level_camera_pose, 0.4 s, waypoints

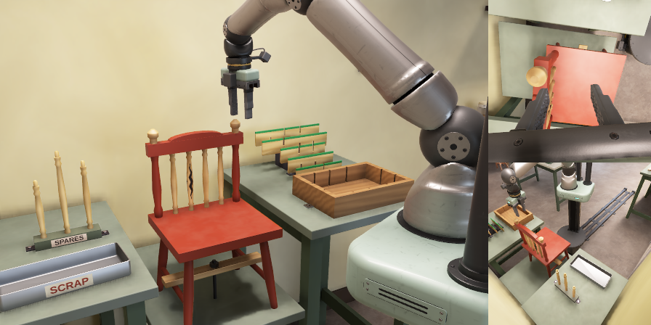R -10 256 1253, 3 100 3, 64 1 -77, 52. Base. Camera 585, 0 30 95, 100 1 0
R497564563503600503564501423052 B500500500

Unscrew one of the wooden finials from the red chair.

R494563576500600500543500410052 B499500500
